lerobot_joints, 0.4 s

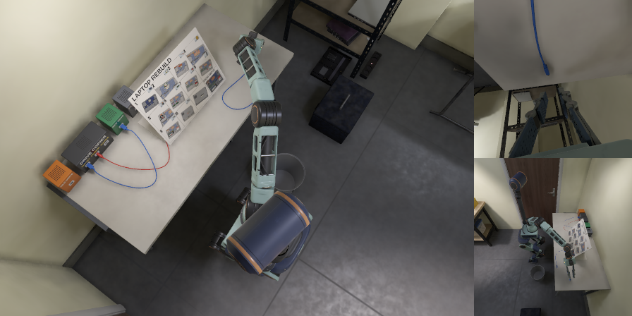R joints 64 48 21 63 124 -39 -121, 449 -691 95, 14 -69 -71, 98 20 0, 28. Torso joints 234. Base. Camera -42 269 1501, 18 -28 -94, -85 -53 0
{"j1.pos": 63.9, "j2.pos": 48.1, "j3.pos": 21.5, "j4.pos": 63.4, "j5.pos": 123.8, "j6.pos": -39.1, "j7.pos": -121.0, "grip.pos": 21, "t1.pos": 234.3, "forward.pos": 0.0, "left.pos": 0.0, "turn_left.pos": 0.0}

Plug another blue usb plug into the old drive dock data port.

{"j1.pos": 62.2, "j2.pos": 46.7, "j3.pos": 17.7, "j4.pos": 68.0, "j5.pos": 119.7, "j6.pos": -34.6, "j7.pos": -114.3, "grip.pos": 21, "t1.pos": 234.3, "forward.pos": 0.0, "left.pos": 0.0, "turn_left.pos": 0.0}
